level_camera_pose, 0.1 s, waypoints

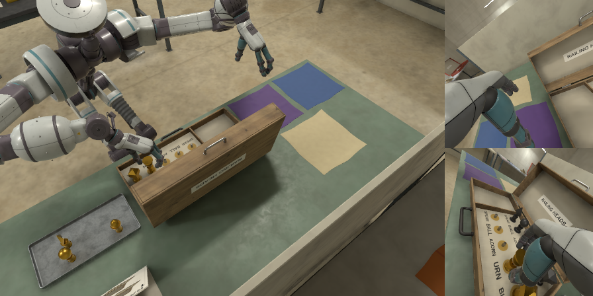R -336 976 690, 6 100 -6, 99 -7 -10, 56, tips 21 18 153, 30 95 155, 6 94 154. L 90 748 998, 0 100 0, -74 0 67, 119, tips 22 14 152, 30 -130 154, 6 -130 154. Base. Camera 1056, -3 79 61, 100 4 0
R416744422506600494599493490056t500500500i500500500m500500500 L522687499500600500426500567119t500500500i500500500m500500500 B500500500

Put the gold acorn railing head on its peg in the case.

R416744422506600494599493490054t500503500i500499500
